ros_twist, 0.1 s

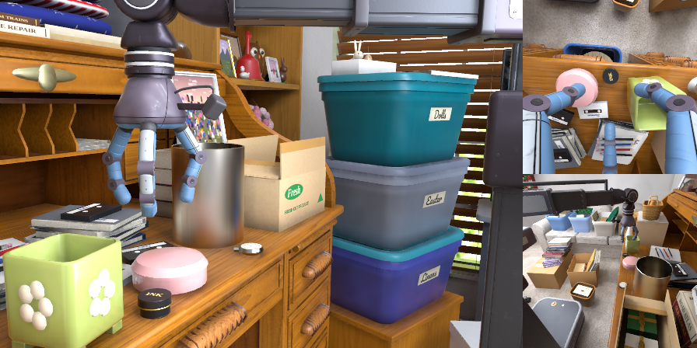R 358 -606 156, 0 0 -100, 90 -44 0, 75, tips 0 -46 146, 40 23 147, -39 23 146. Camera 813 -225 277, -88 -44 -15, -45 89 1

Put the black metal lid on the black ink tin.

finished: true
